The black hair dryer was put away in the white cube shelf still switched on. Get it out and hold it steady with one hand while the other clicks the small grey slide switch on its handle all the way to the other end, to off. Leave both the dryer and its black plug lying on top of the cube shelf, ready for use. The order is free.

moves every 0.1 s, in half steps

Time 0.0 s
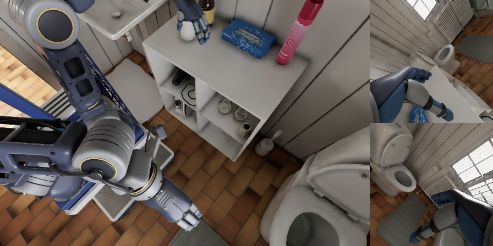C564 R489611251500600500576500435081t513490603i518589604m503590605r489590602e386558269 L497606375500600500424500565081t513510603i518411604m503411605r489410602e424557335

R498498500 L498498500
hold
L493500497502500502500
L487502495507498505500
L480504490512496508500
L473508487517496511500
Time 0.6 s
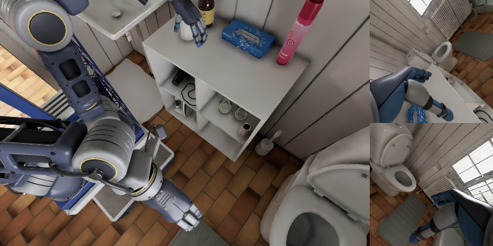C564 R489611251500600500576500435081t513490603i518589604m503590605r489590602e387558269 L494607373495600506423492564081t513510603i518411604m503411605r489410602e422556333

L464510485521496512500
L456510486525496511500
L451510490527496511500e440496476
L448512494530496508500e429500484
L447514499532498506500e418504490
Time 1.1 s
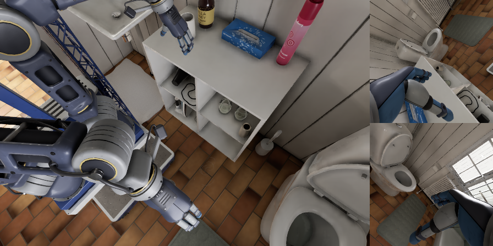C564 R489611251500600500576500435081t513490603i518589604m503590605r489590602e387557269 L482610371486594530423471556081t513510603i518411604m503411605r489410602e407555327

L448516505533500501500e416508499
L455518509532502497500e415512511
L464520512531504494500e415518525
L472522512529508490500e418524537
L482524510526512487500e424528546
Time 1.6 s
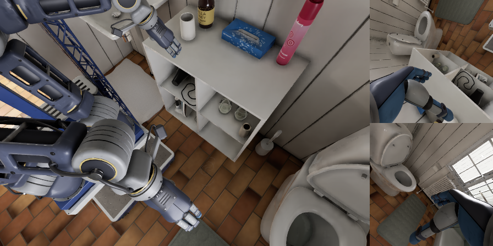C564 R489611251500600500576500435081t513490603i518589604m503590605r489590602e387558269 L472616375493583556423460549081t513510603i518411604m503411605r489410602e385559331

L489526508521516483500e434530554
L489530515518516486500e439534560
L467530537519512492500e439538553
L440530563518506500500e438540535
L421526573515500505500e440538518
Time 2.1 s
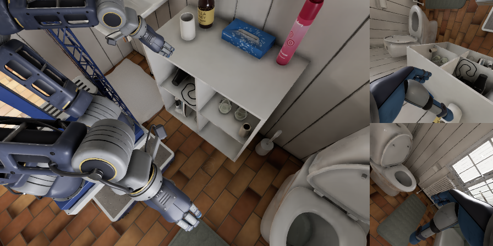C564 R489611251500600500576500435081t513490603i518589604m503590605r489590602e387558269 L464623385505572569425457550081t513510603i518411604m503411605r489410602e368569345

L424524567514496507500e449534508
L437520550512496508500e462526504
L457514531
L477506517503500504500
hold
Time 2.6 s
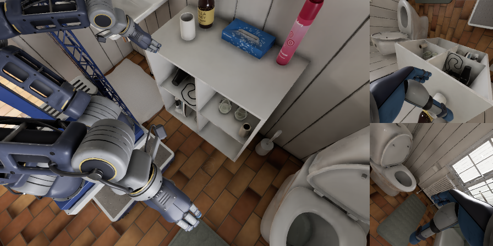C564 R489611251500600500576500435081t513490603i518589604m503590605r489590602e387558269 L452627395500567574427450546081t513510603i518411604m503410605r489410602e359575346

L498500500
hold
hold
hold
R498504500 L498504500
R498512500e500514500 L498512500e500514500
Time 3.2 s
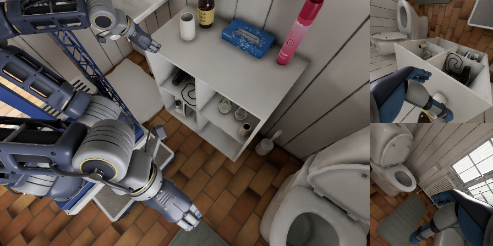C564 R489611251500600500576500435081t513490603i518589604m503590605r489590602e387558269 L452628395500567574427450546081t513510603i518411604m503411605r489410602e359575346

R498520500e500524500 L498520500e500526500
R498526500e500532500 L500528500e500534502
R498532502e500536500 L500534502e500536502
R498542502e500542500 L498542502e500540500
R498548500e500542500 L498548500e500542498
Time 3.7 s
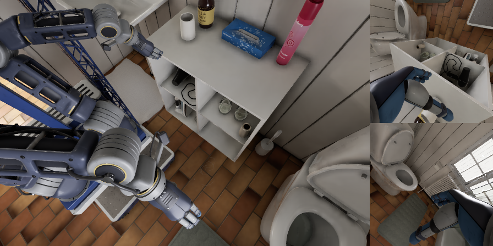C564 R489621251500600500576500435081t513490603i518589604m503590605r489590602e387566269 L452638395500567574427450546081t513510603i518411604m503411605r489410602e359583346

R498550500e500542500 L498550500e500542500
R500546500e500542500 L498548500e500542500
R500542500e500542500 L498542500e500542500
R498540500e500542500 L498540500e500542500
R498540500e500542500 L498540500e500542500
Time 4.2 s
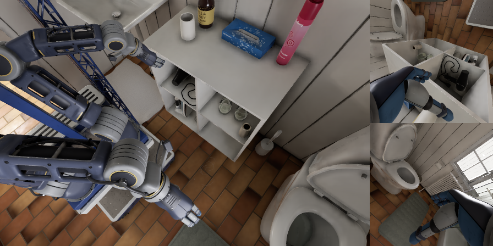C564 R489634251500600500576500435081t513490603i518589604m503590605r489590602e387577269 L452650395500567574427450546081t513510603i518411604m503410605r489410602e359595346

R498540500e500542500 L500542500e500542500
R498538500e500542500 L500538500e500542500
R498540500e500542500 L498540500e500542500
R498538502e500542500 L498540500e500542500
R498542502e500542500 L498542500e500542500
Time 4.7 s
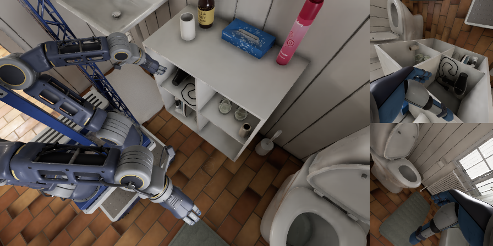C564 R489645251500600500576500435081t513490603i518589604m503590605r489590602e387589269 L452661395500567574427450546081t513510603i518411604m503410605r489410602e359606346

R500540500e500542500 L500540502e500542500
R500538500e500542500 L498540502e500542500
R498540500e500542500 L498542500e500542500
R498542500e500542500 L498542500e500542500
R498540500e500542500 L500540500e500542500
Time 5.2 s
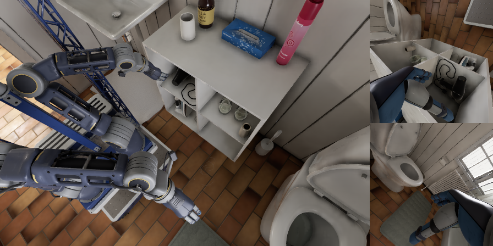C564 R489656251500600500576500435081t513490603i518589604m503590605r489590602e387600269 L452673395500567574427450546081t513510603i518411604m503411605r489410602e359617346

R498540500e500542500 L500540500e500542500
R498540500e500542500 L498540500e500542500
R500538500e500542500 L498538500e500542500
R500538500e500542500 L498540500e500542500
R498542500e500542500 L500542500e500542500
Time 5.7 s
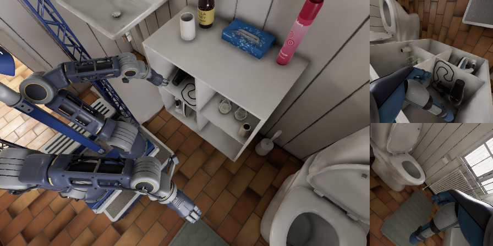C564 R489667251500600500576500435081t513490603i518589604m503590605r489590602e387611269 L452684395500567574427450546081t513510603i518411604m503410605r489410602e359628346

R498542500e500542500 L498544500e500542500
R498540502e500542500 L498542500e500542500
R498538502e500542500 L498540500e500542500
R498540500e500542500 L500540500e500542500
R500540500e500542500 L500540502e500542500
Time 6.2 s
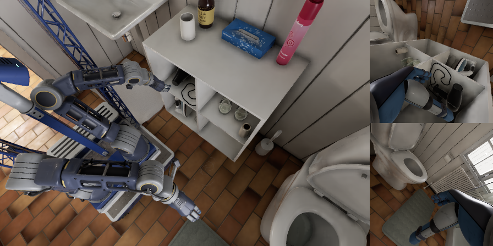C564 R489678251500600500576500435081t513490603i518589604m503590605r489590602e387622269 L452695395500567574427450546081t513510603i518411604m503410605r489410602e359640346

R500540500e500542500 L500540502e500542500
R500540500e500542500 L498540500e500542500
R498540500e500542500 L498540500e500542500
R498538500e498542500 L498538500e500542500
R498534500e498542500 L500534500e500542500
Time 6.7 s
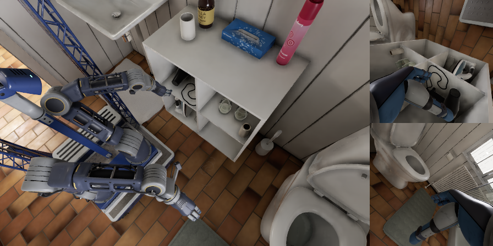C564 R489689251500600500576500435081t513490603i518589604m503590605r489590602e387634269 L452706395500567574427450546081t513510603i518411604m503411605r489410602e359651346

R500526500e498540500 L500528500e498542500
R500520500e500530500 L498522500e498530500
R498512500e500516500 L498512500e500516500
hold
hold
hold
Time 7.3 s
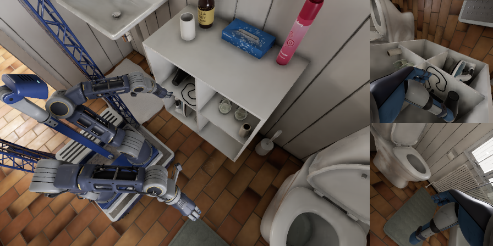C564 R489693251500600500576500435081t513490603i518589604m503590605r489590602e386640269 L452709395500567574427450546081t513510603i518411604m503411605r489410602e359657346

Rt504502501i500502499
Rt528520501i501511495m500507499r500503499
Rt548546491i503519490m500518495r499510496
Rt544567474i504528480m500527490r497520490
Rt513574461m500526487r497523486
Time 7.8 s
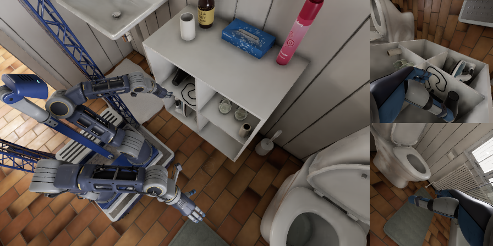C564 R489693251500600500576500435057t565543589i521612591m503613599r488605596e386640269 L452710395500567574427450546081t513510603i518411604m503410605r489410602e359657346

Rt488556467i502512488m500520486
Rt482532480r498510492
Rt493510492i500499501m500503497
Rt496496504i495482514m500482512r500495504
Rt493482511i492455522m500443516r502464516
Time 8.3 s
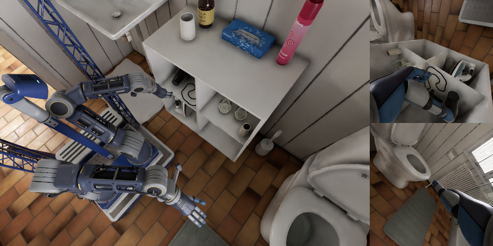C564 R489693251500600500576500435016t550582566i519606595m503615597r486614589e386640269 L452710395500567574427450546081t513510603i518411604m503411605r489410602e359657346

Rt484471511i493436516m501418489r504427502
Rt475464502i498443505m502434465r505427470
Rt476469495i501467498m501468464r505454458
Rt484480496r502486470
Rt492492496i500495499m501498494
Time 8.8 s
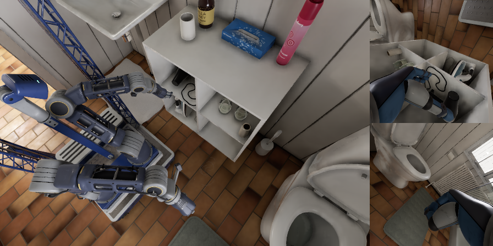C564 R489693251500600500576500435000t521540571i514544606m505537567r492533560e386640269 L452710395500567574427450546081t513510603i518411604m503411605r489410602e359657346

Rt496498497i500497499m500499495r500500495
Rt498499497m500500496r500501496 L504506507
Rt499499499i500499500 L510516520
Rt499498499 L519528535500498500500
L526538548
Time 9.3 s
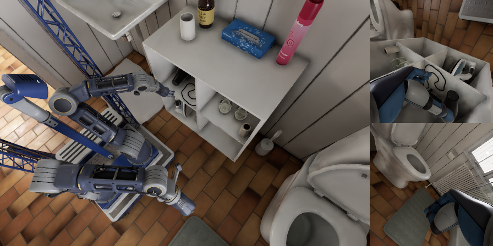C564 R489693251500600500576500435000t518538568i514541605m505537563r491534556e386640269 L455714400499567574426450545081t513510603i518411604m503410605r489410602e363655348

L530544555
L532548559
L533548561
L533546561500498498500
L535540562
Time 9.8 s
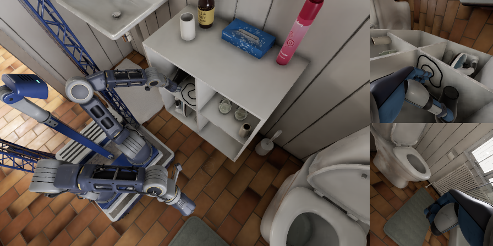C564 R489693251500600500576500435000t518537567i514540605m505537563r491534556e386640269 L464727416499568574426450545081t513510603i518411604m503411605r489410602e378651359

L536536566
L536528568
L536518566e545516552
L532508557e544512538
L525502544e532510526
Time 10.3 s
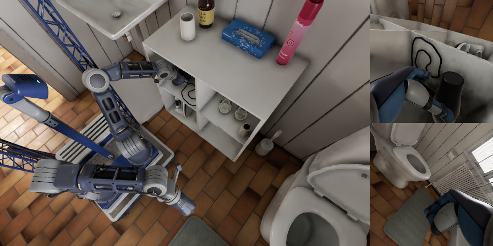C564 R489693251500600500576500435000t518537567i514540605m505537563r491534556e386640269 L474732432499568574425450545081t513510603i518411604m503411605r489410602e391655373

L514498528e516508519
L504498511e506504509
Le500500502
hold
L500498500
L500506508
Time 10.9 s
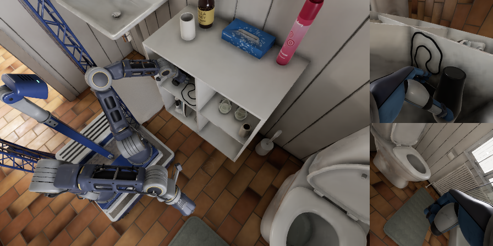C564 R489693251500600500576500435000t518537567i514540605m505537563r491534556e386640269 L475732435499568574425450545081t513510603i518411604m503411605r489410602e393656376

L498518521e511508512
L498528529e516510517
L497534535e519512521
L499534535e521512522
L498530531e520510518
